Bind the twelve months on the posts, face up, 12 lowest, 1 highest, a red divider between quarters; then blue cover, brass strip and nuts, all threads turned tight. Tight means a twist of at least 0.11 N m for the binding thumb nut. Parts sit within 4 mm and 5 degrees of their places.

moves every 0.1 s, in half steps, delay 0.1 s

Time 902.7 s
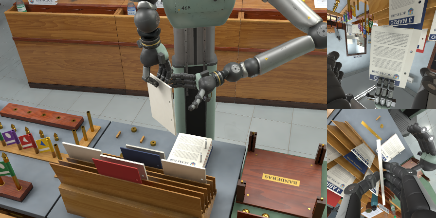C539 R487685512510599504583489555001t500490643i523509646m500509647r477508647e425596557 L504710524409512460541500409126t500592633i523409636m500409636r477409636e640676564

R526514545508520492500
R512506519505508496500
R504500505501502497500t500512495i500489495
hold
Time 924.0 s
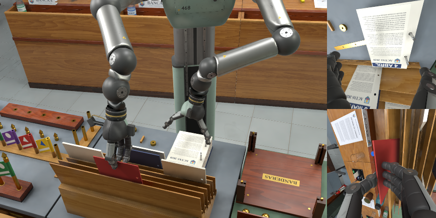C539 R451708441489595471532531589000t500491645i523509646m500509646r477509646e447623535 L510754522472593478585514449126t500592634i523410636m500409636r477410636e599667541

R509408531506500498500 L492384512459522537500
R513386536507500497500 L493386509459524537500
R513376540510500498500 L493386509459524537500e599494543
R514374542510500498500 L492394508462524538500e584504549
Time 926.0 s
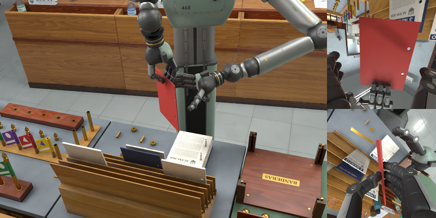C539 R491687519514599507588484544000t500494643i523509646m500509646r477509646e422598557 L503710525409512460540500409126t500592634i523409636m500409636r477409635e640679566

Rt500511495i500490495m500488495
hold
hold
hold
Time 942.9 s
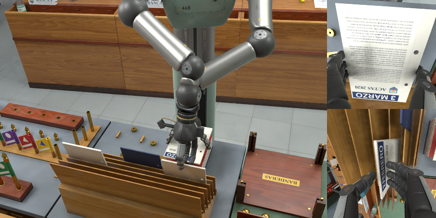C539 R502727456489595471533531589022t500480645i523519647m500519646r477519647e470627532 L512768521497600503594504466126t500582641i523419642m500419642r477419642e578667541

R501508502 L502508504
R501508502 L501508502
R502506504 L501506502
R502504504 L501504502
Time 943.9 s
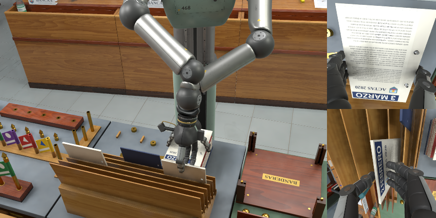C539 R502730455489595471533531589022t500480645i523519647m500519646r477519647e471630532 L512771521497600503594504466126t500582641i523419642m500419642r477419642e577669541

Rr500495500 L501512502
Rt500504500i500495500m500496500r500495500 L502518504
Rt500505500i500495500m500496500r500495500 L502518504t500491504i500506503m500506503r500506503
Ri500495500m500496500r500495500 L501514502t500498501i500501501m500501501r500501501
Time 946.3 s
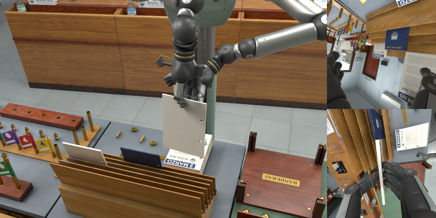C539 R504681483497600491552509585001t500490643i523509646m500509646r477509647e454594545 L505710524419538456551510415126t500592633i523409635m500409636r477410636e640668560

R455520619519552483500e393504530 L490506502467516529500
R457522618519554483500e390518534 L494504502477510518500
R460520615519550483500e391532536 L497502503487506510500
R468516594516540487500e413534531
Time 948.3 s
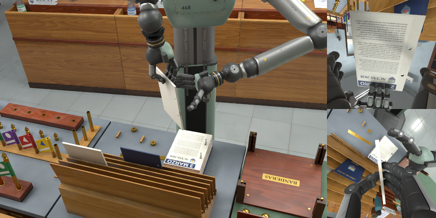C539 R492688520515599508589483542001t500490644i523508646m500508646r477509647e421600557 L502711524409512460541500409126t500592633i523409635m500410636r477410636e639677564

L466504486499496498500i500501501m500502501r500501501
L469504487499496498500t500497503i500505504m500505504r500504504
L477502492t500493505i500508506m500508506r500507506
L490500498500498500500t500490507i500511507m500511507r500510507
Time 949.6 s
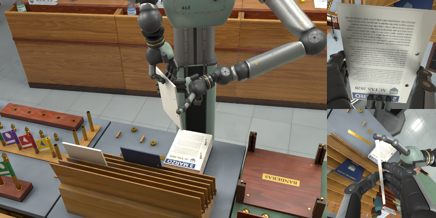C539 R491688520516598508589483542001t500489644i523508646m500508646r477508647e421600557 L495712521411513457543500410126t500584640i523420643m500420643r477420643e631680560

Rt500500499i500501500m500501500r500501500 L501504502
R501496502t500499500
R499486503i500501500m500501500r500501500 L502502504502500499500
R496464502t500499500i500501500m500501500r500501500 L506512504509496492500
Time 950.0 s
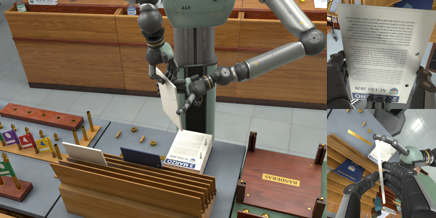C539 R491688520516598508589483542005t500488644i523509647m500510646r477510647e421601557 L495713520411513457543500410126t500583640i523420643m500420643r477420643e631681560

R490448498498498501500t500497500i500503500m500503500r500503500 L510524504517490484500
R473464488497492503500t500493500i500508500m500507500r500508500e508466518 L514540503527484476500e496480484
R454492474494486507500t500493501i500509500m500508501r500508500e507470517 L515552504535482470500
R428516454489478509500e499488509 L517560504540480466500
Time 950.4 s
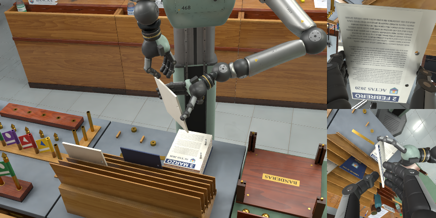C539 R486680516513599506587486548015t500483644i523515647m500515646r477516647e421594561 L498722521419536453553509416126t500583640i523420643m500420643r477420643e630677557

R410532443488474512500m500504500e493504503 L519560503542480465500
R400536438486470513500t500498500m500502500e487516499 L518562501541478463500
R400536438484470513500e483524496 L520560500541478463500
R400536438483470516500e484522498 L520560500541478463500
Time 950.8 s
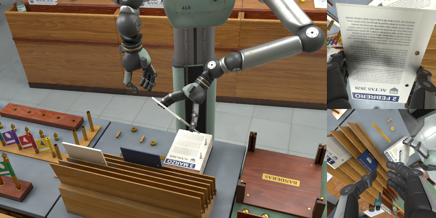C539 R467687504505600499577497564021t500480645i523519647m500519647r477519647e419596562 L501735521437564456567516428126t500583640i523420643m500420643r477420643e625673552

R401538440483470516500e487520499 L520562502541478463500
R400536438485468515500e481530497 L520562502541478463500
R401536436484468513500e473548494 L522562501543478462500
R402538438482468514500e468560496 L520562500543478462500
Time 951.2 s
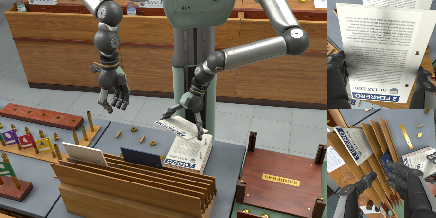C539 R442697489496599486557514581022t500480645i523519647m500519647r477519647e413604562 L507750521467591473583514447126t500583640i523420643m500420643r477420643e604670543

R402538438482468514500e469564498 L520564500543478464500
R408534442484472513500e475558498 L519560503540480466500
R422532451486476513500e480554498 L517550504533482471500e403488496
R450536469489482509500e486544497 L512532503522488480500e425482497
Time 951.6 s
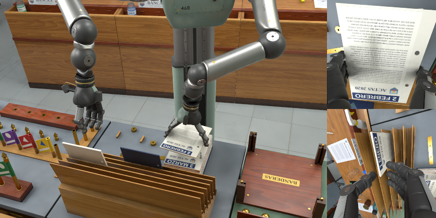C539 R421705476490596474537527589022t500480645i523519647m500519647r477519647e406616563 L511764521493600498593506463126t500583640i523420643m500420643r477420643e583669541

R476542491493490505500 L509514501511494491500e458486498
R496546502
R506544508
R508530508e498528494 L503498503500500500500
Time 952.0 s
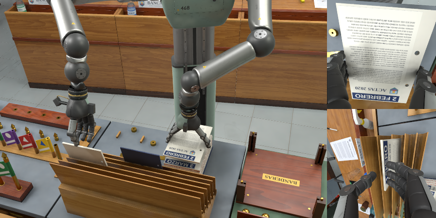C539 R417714475489595472532530590022t500480645i523519647m500519647r477519647e405621563 L512766521497600503594504466126t500583640i523420643m500420643r477420643e578667541

R504514505e497526497
R500504504 Lt500484507m500511505r500511505
hold
hold
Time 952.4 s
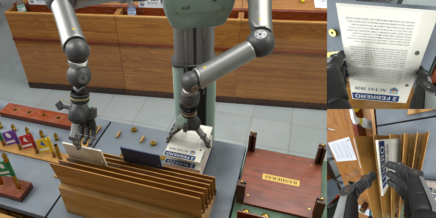C539 R417718475489595472533530590022t500480645i523519647m500519647r477519647e404625563 L512766521498600504594503466126t500583640i523420643m500420643r477420643e578667541

hold
hold
hold
R503496503
R505496502 L503496501
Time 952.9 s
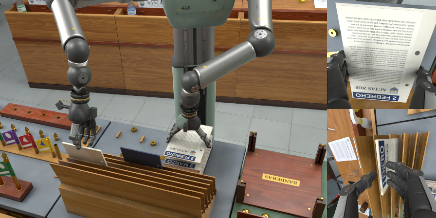C539 R418718475489595471533531590022t500480645i523519647m500519647r477519647e404625563 L512766521498600504594503466126t500584640i523420643m500420643r477420644e578668541

hold
hold
hold
R502498504 L503500503498500501500
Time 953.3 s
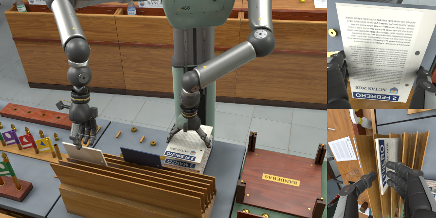C539 R418717475489595471533531589022t500480645i523519647m500519647r477519647e404625563 L512766521498600504594503466126t500584640i523420643m500420643r477420644e578667541

R502502504 L502504504
R502506504 L502508504496500502500
R501508502 L502508504
R501506502 L503508503
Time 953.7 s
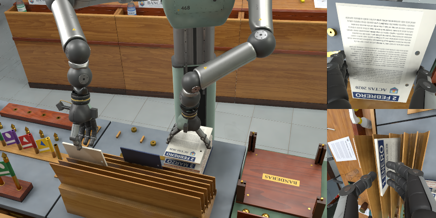C539 R418719475489595471533530589022t500480645i523519647m500519647r477519647e404625563 L512767521497600502594503466126t500584640i523420643m500420643r477420644e579668541

R502508504 L501510502
R502508504 L502510504
R501510502 L502508504
R501508502 L503508501
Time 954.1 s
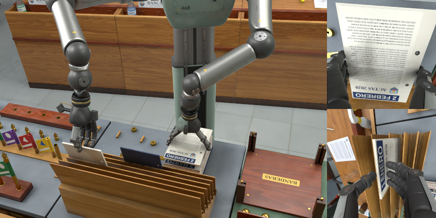C539 R418721475489595472533530590022t500480645i523519647m500519647r477519647e404626562 L512770521497600502594503466126t500584640i523420643m500420643r477420644e578670542

R501508502 L503506501
R501506502 L502502504
R502504504
R502502504
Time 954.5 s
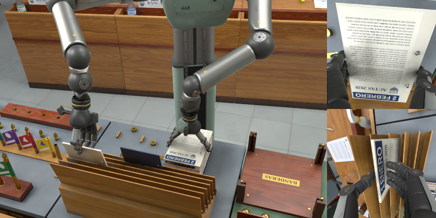C539 R418723475489595471532531590022t500480645i523519647m500519647r477519647e404627562 L512772521497600502594503466126t500584640i523420643m500420643r477420644e578671542

hold
hold
Rr500499500 L503498501
Rt500504500i500496500m500496500r500495500 L503508501
Rt500505500i500495500m500495500r500494500 L502518504500498500500t500488505i500506502m500508503r500507503
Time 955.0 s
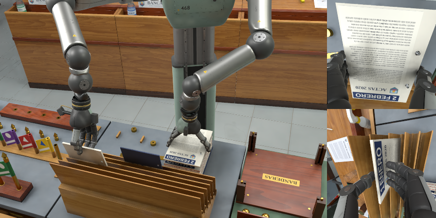C539 R417724475489595471533531589022t500480645i523519647m500519647r477519647e404628562 L512772521497600502594503466126t500584640i523420643m500420643r477420644e578671542

Ri500495500m500495500r500494500 L502518504t500496502i500502501m500503501r500502501
Rt500505500i500495500m500495500r500494500 L501510502t500501500i500499500m500499500r500499500
Rt500505500i500495500m500495500r500494500 L502504504i500499500
Rt500505500i500495500m500495500r500494500 Lt500500499i500499499m500499499r500499499
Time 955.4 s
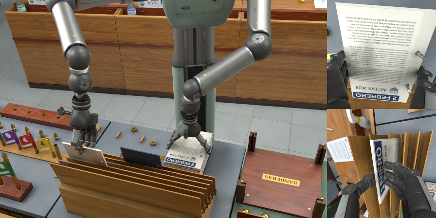C539 R417724475489595471533531590012t500484645i523514647m500514647r477512647e404628562 L512775521497600502594503467126t500585639i523419643m500420643r477419643e577672543

Rt500499500i500495500m500495500r500499499 L503496503t500500499i500499499m500499499r500499499
Rt500499500i500494500m500494500 L503492501497502503500t500503498i500497498m500497498r500497498
Rt500506498i500498499m500498499r500495498 L501472502491506508500t500507495i500493495m500492495r500492494
Rt500514494i500496497m500496497r500491497 L500448504482510514500t500508495i500491494m500491494r500491493
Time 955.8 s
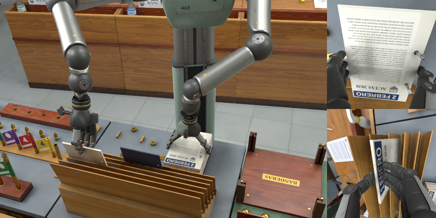C539 R417723475489595472532530590008t500484646i523510647m500510647r477510647e404627562 L512775521496600501594504466126t500586638i523418642m500418642r477418642e578672543

Rt500520491i500493496m500493496r500489496 L499420507473516524500t500505497i500493495
R503496503t500520491i500491496m500491496r500489496 L498398510466520532500e607462491
R502486506500500500500t500518492 L496386510462522534500e608456498
R504472509 L494384511461522536500
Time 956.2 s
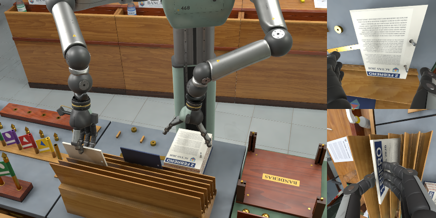C539 R417724475489595472532530590005t500487645i523509646m500509646r477509647e404628562 L511759521479596484588512455126t500593634i523410636m500410636r477410636e596666540

R505440517502500499500r500488495 L492384512459522537500
R508408525506500499500 L494386511461524536500
R513384531508500499500 L493386509461524536500e598488536
R513374536508500499500 L493390509459524537500e593498545
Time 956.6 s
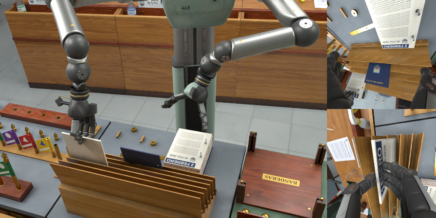C539 R418712478491596474532527591003t500488644i523509646m500509646r477509647e403623564 L508734523451579463575517437126t500593634i523409636m500409636r477409635e618661544

R514372538510500498500e514430513 L493404509459524537500e584518553
R516376539512502497500e525414513 L492422506459524537500e571538559
R533388542511508495500t500513494i500490496m500491496r500488495e533414510 L491452504460524539500e554556560
R555414548512516493500e538422508 L493482503460522539500e534566555
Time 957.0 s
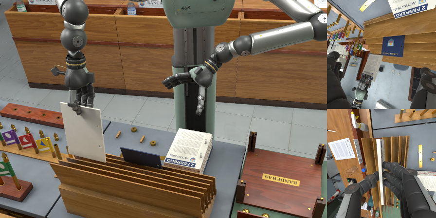C539 R421686485493598481533520592001t500490644i523510647m500509646r477508647e405609568 L506713524427551455559514420126t500593634i523409636m500409636r477409635e636663555

R581456552514524492500e539438501 L496500502461520536500
R602492555513532490500e537458491 L496504502465518530500
R613516556512536488500e530480483 L498504501476512521500
R615524555514538487500 L497502503486506513500
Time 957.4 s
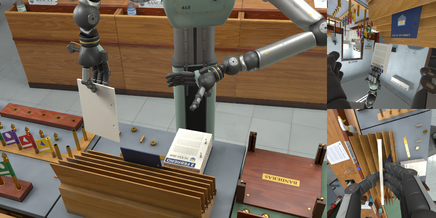C539 R438675495497599490549510586001t500490643i523510647m500509646r477508647e411596570 L504710524411520458543503410126t500593634i523409636m500409636r477409635e641675564

R615526555514536487500e525500472
R615526555512536488500e528494475
R618524556512536486500i500489495r500487494e526500474
R616524557512536486500e522512469
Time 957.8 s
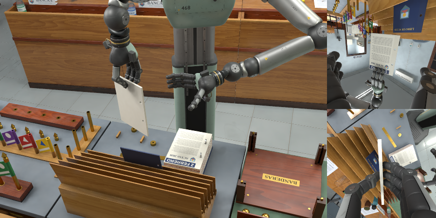C539 R463681507504600500571498570001t500490643i523510647m500509646r477508647e416594566 L503710525409512459541500409126t500593634i523409636m500409636r477409635e640677565

R609524551512536486500e523518466
R600522546512532488500e522518469
R571516535509522490500
R542508521504512494500
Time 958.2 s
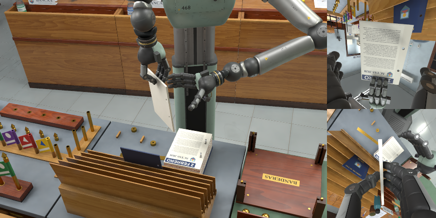C539 R486686517512599506586486549001t500490643i523510647m500509646r477508647e421597559 L504710525409512459541500409126t500593634i523409636m500409636r477409635e640677565

R518502512501506497500
Rt500511495
hold
R500498500501500497500 L501500502
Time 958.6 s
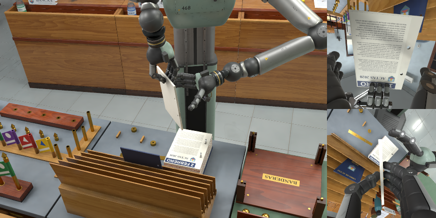C539 R492687520515599507589483543001t500490643i523510647m500509646r477508647e422598558 L504710525409512459541500409126t500593634i523409636m500409636r477409635e640677565

hold
hold
hold
hold
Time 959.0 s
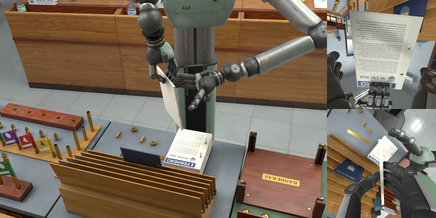C539 R492687520516598508589482543001t500490643i523510647m500509646r477508647e422599558 L504710524409512459541500409126t500593634i523409636m500409636r477409635e640678565

R500498504 L500498504
R498498505
L499498503
L499498503
Rt500511496i500488494r500487493
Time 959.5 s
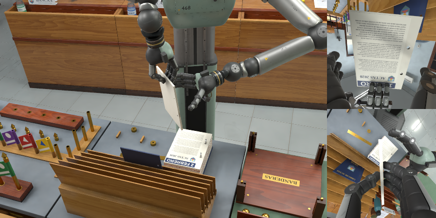C539 R491687520516598508589482543001t500490643i523510647m500509646r477508647e421599558 L503710525409512459541500409126t500593634i523409636m500409636r477409635e640678565

hold
L496500500500502500500
L488500497
L477502492
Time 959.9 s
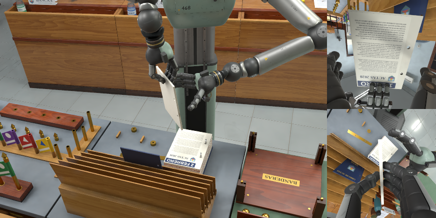C539 R492687520516598508589482543001t500490644i523509646m500508646r477507646e421599558 L503710525409512460540500409126t500593634i523409636m500409636r477409635e640678565

L465504489498502501500
L465504489t500493505i500504503m500506504r500503503
L472502490500502500500t500491506i500508506m500509506r500507505
L483500496500502500500i500511508m500512508r500510507
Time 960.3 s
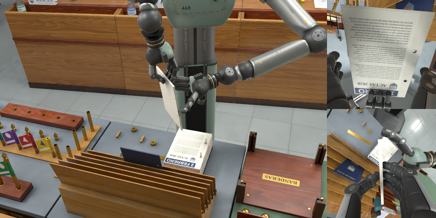C539 R491688520516598508589482543001t500490644i523509646m500508646r477507646e421599558 L497711522409512461539499408126t500592635i523410636m500410637r477409636e634680561

Lt500492505i500506504m500506504
Lt500494504i500507504m500506503
Lt500499500i500503501m500501500r500505503
L501498502t500493503i500506503m500505502r500502501
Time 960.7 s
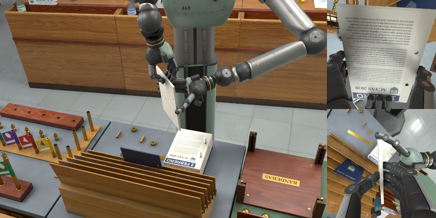C539 R491687520516598508589482543001t500489644i523509646m500508646r477507646e421599558 L494712521408512462538500408126t500585640i523418642m500419643r477418642e632680560

Lt500485506i500509504m500509504r500506502
Lt500478509i500512505m500512505r500508503
Lm500512505r500509503
Li500512505
R502500504t500506498i500495498m500496498r500494497 Lt500481508
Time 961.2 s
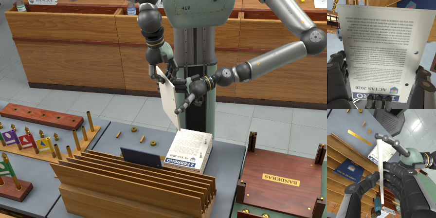C539 R491687520516598508589482543001t500489644i523509646m500508646r477507646e421599558 L494712521408512462538500408126t500583640i523420643m500420643r477420643e632680560

R502502504t500499500i500499500m500499500r500500501 L502502504
Ri500501500m500501500r500501500 L501504502
R501494502t500499500 L501502502
R498476501498500501500i500501499m500501499r500501499 L503506503505498496500
